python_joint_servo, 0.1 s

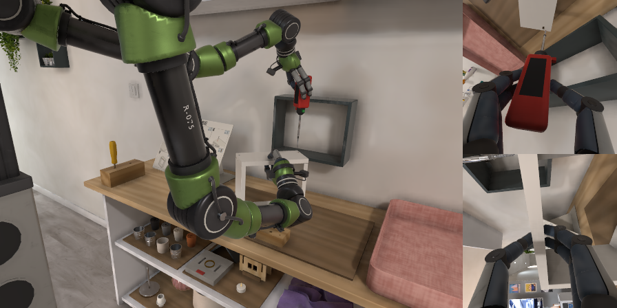R joints 12 7 67 139 -77 56, 634 -150 996, 71 70 0, 0 0 -100, 8, tips 0 -13 145, 12 12 146, -12 12 147. L joints -34 66 50 -32 -84 -96, 765 -191 1218, 28 -36 -89, 70 71 -6, 35, tips 0 20 142, 12 -32 148, -12 -31 148. Torso joints 685. Base. Camera -209 -552 1314, 79 53 -30, 56 -83 1
right.servo_j([0.212, 0.120, 1.171, 2.423, -1.342, 0.970])
right.gripper.move(0.008)
right.move_thumb(0.000, -0.013, 0.145)
right.move_index(0.012, 0.012, 0.146)
right.move_middle(-0.012, 0.012, 0.147)
left.servo_j([-0.590, 1.151, 0.871, -0.553, -1.472, -1.679])
left.gripper.move(0.035)
left.move_thumb(0.000, 0.020, 0.142)
left.move_index(0.012, -0.032, 0.148)
left.move_middle(-0.012, -0.031, 0.148)
torso.move(0.685)
base.move(0.000, 0.000, 0.000)

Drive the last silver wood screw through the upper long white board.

right.servo_j([0.213, 0.120, 1.169, 2.426, -1.346, 0.968])
right.gripper.move(0.000)
right.move_thumb(0.000, 0.019, 0.123)
right.move_index(0.012, -0.014, 0.133)
right.move_middle(-0.012, -0.016, 0.132)
left.servo_j([-0.592, 1.143, 0.877, -0.546, -1.476, -1.676])
left.gripper.move(0.020)
left.move_thumb(0.000, -0.012, 0.123)
left.move_index(0.012, 0.001, 0.137)
left.move_middle(-0.012, 0.001, 0.137)
